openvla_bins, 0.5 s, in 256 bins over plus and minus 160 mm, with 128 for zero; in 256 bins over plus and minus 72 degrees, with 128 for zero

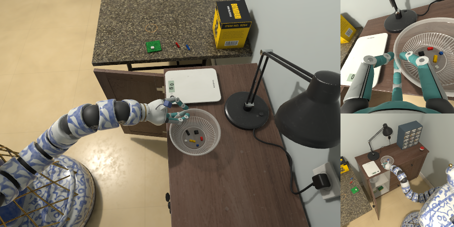R 51 -4 830, 87 0 49, -11 97 20, 10, tips 0 -15 147, 12 7 147, -8 5 147. Camera 1148, -3 -49 -87

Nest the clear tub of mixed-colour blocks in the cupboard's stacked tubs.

127 116 106 128 128 128 0 128 142 121 111 118 116 142 119 116
